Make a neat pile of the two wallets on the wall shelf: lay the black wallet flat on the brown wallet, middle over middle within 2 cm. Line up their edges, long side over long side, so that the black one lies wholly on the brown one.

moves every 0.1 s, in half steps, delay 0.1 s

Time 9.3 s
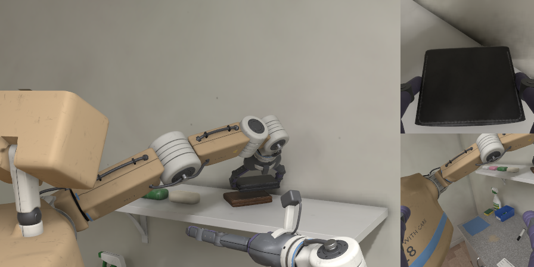C511 R509594494448507585583527549126t500426646i500574647e501591388 L528622672487568573598500518101t500561647i500443647e480584588

L473520525500490500500
L481522514
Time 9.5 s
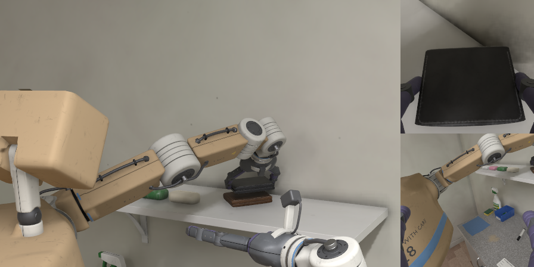C511 R509594495448507585583527549126t500426646i500574647e501591388 L525624675483568572598500522101t500560647i500443647e479585592

L486520505
L490514500
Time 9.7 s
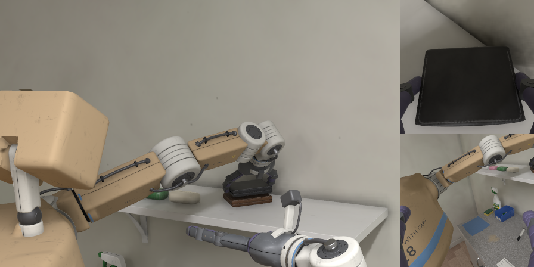C511 R509594495448507585583527549126t500426646i500574647e501591388 L524626677482568571597501524101t500560647i500443647e479587594

L493508498
hold
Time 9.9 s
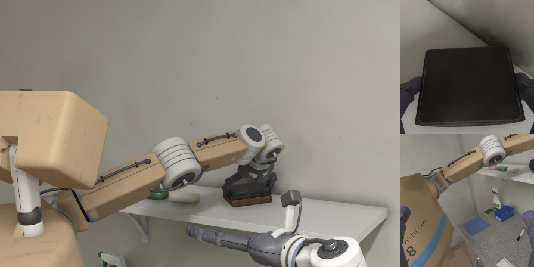C511 R509594495448507585583527549126t500426646i500574647e501591388 L524628677482568571597501524101t500560647i500443647e480588593

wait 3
L493500498t500486501i500522500
Lt500495501i500508501
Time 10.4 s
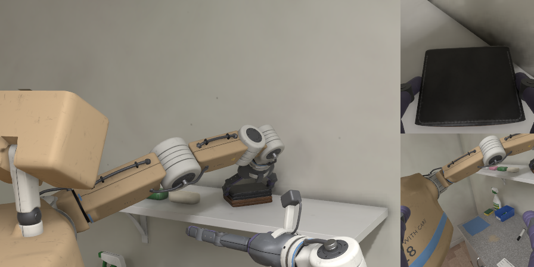C511 R509594494448507585583527549126t500426646i500574647e501591388 L524628677482568572597500523102t500561647i500442647e480588593

Lt500501500i500499500
Lt500503500i500497500
Lt500504500i500496500
Lt500512500i500486500
Li500486500
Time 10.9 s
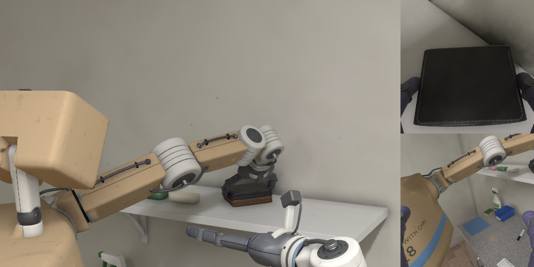C511 R509594494448507585583527549126t500426646i500574647e501591388 L524628677482568571597501523109t500565647i500439647e480588593

Li500491499
Li500499500
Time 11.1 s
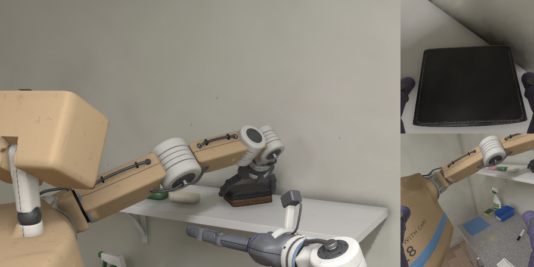C511 R509594495448507585583527549126t500426646i500574647e501591388 L524628677482568571597501523126t500574647i500427647e480588593

Lt500499500
L492496496
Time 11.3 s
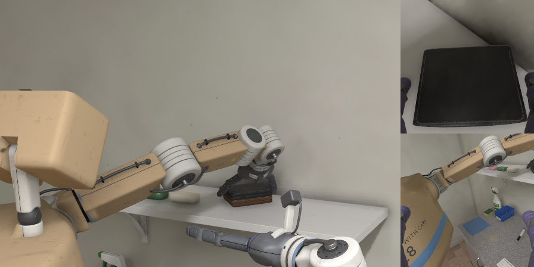C511 R509594494448507585583527549126t500426646i500574647e501591388 L524628677482568571597501523126t500575646i500426647e480588593

L494490495
L496480491
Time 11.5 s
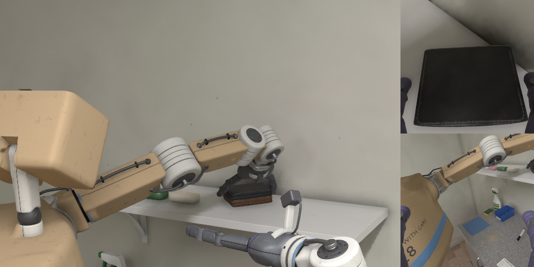C511 R509594495448507585583527549126t500426646i500574647e501591388 L524628677482568571597501524126t500574647i500426647e480588593

L498464484
L500452473
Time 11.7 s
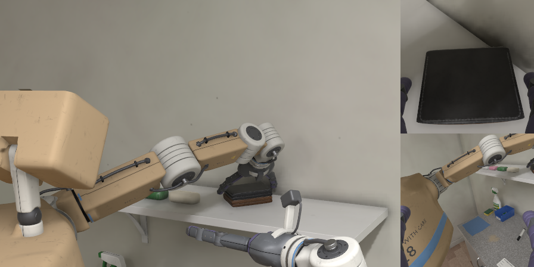C511 R509594495448507585583527549126t500426646i500574647e501591388 L524626676482568571597501523126t500574647i500426647e480587593

L503444460
L506442448
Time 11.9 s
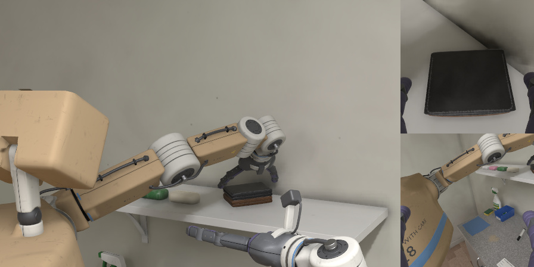C511 R509594495448507585583527549126t500426646i500574647e501591388 L525621674482568571597501523126t500574647i500426647e479585592

L508446440
L508454437
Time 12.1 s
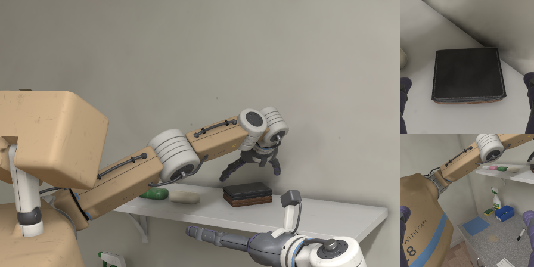C511 R509594495448507585583527549126t500426646i500574647e501591388 L527615668483568572597500523126t500574647i500426647e479583589

L506464438
L505472446
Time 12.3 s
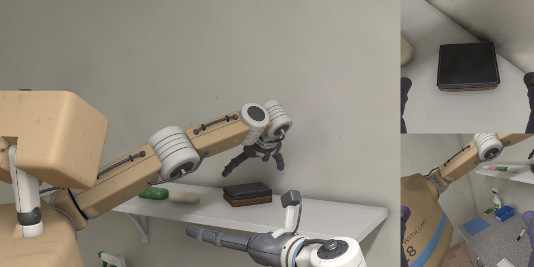C511 R509594494448507585583527549126t500426646i500574647e501591388 L528610662483568572597500523126t500574646i500426647e479580586

L502482459
L498488477
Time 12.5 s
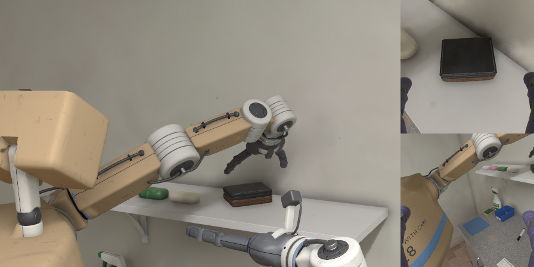C511 R509594494448507585583527549126t500426646i500574647e501591388 L529608656483568572597500523126t500574646i500426647e479579583

L494494489
hold
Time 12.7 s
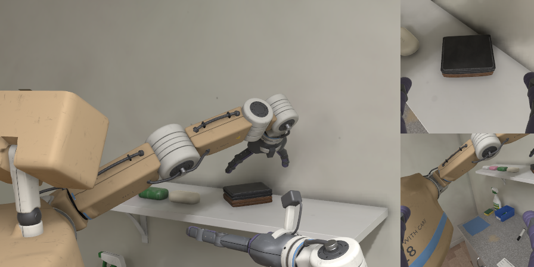C511 R509594494448507585583527549126t500426646i500574647e501591388 L530607654482568572597501523126t500574646i500426647e480578581

hold
hold
hold
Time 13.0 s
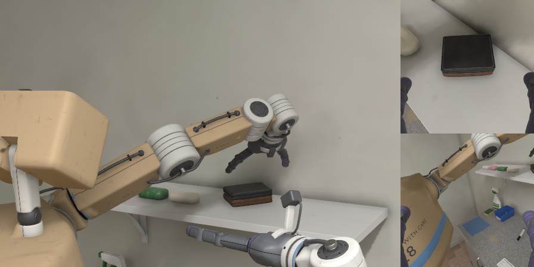C511 R509594494448507585583527549126t500426646i500574647e501591388 L530607654482568571597501523126t500574646i500426647e480578581

hold
L490500500
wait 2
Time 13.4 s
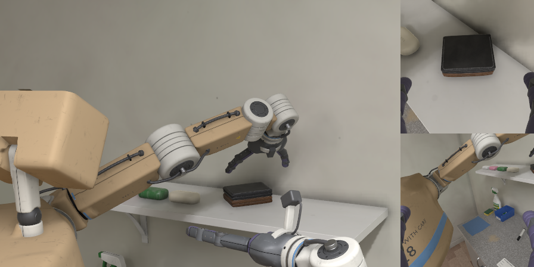C511 R509594494448507585583527549126t500426646i500574647e501591388 L530607654482568571597501523126t500574646i500426647e480578581

hold
hold
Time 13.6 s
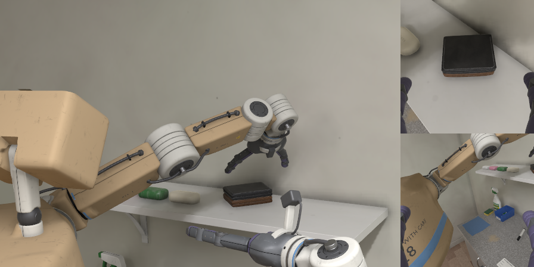C511 R509594494448507585583527549126t500426646i500574647e501591388 L529607654482568571597501524126t500574646i500426647e479578581

hold
hold
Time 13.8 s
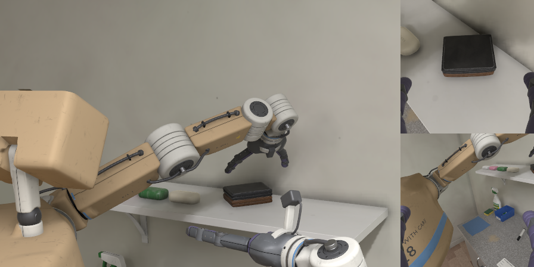C511 R509594494448507585583527549126t500426646i500574647e501591388 L530607654482568571597501523126t500574646i500426647e479578581

hold
hold
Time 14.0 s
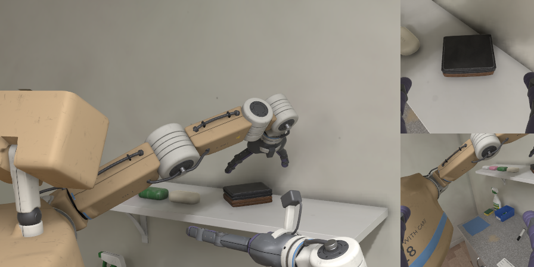C511 R509594494448507585583527549126t500426646i500574647e501591388 L530607654482568571597501523126t500574646i500426647e479578581

hold
hold
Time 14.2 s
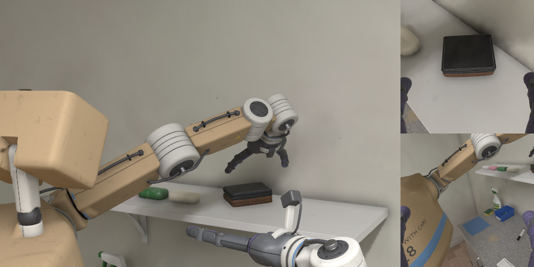C511 R509594494448507585583527549126t500426646i500574647e501591388 L530607654482568571597501523126t500574646i500426647e479578581

done
